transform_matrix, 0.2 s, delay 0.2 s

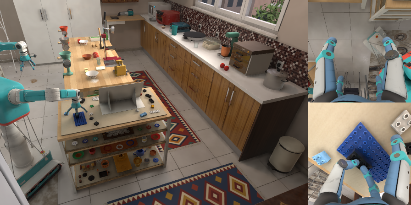R 333 -502 54, -7 6 -100, -65 -76 0, 8, tips 0 -10 122, 86 0 115, 0 11 123, -86 0 115. L 439 122 325, 0 0 -100, 0 -100 0, 126, tips 0 73 123, 73 0 123, 0 -73 123, -73 0 123. Base. Camera -746 -1704 1202, 76 32 -56, 41 -91 4
right matrix: 0.753 -0.654 -0.071 0.333 -0.651 -0.756 0.063 -0.502 -0.095 -0.002 -0.996 0.054; gripper: 0.008; thumb: 0.000 -0.010 0.122; index: 0.086 0.000 0.115; middle: 0.000 0.011 0.123; ring: -0.086 0.000 0.115
left matrix: 1.000 0.002 0.001 0.439 0.002 -1.000 0.001 0.122 0.001 -0.001 -1.000 0.325; gripper: 0.126; thumb: 0.000 0.073 0.123; index: 0.073 0.000 0.123; middle: 0.000 -0.073 0.123; ring: -0.073 0.000 0.123
base: 0.000 0.000 0.000

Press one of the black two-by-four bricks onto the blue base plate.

right matrix: 0.754 -0.654 -0.070 0.333 -0.651 -0.757 0.062 -0.502 -0.094 -0.001 -0.996 0.044; gripper: 0.000; thumb: 0.000 -0.008 0.121; index: 0.087 0.000 0.115; middle: 0.000 0.008 0.121; ring: -0.087 0.000 0.115
left matrix: 1.000 0.002 0.000 0.439 0.002 -1.000 0.001 0.122 0.001 -0.001 -1.000 0.325
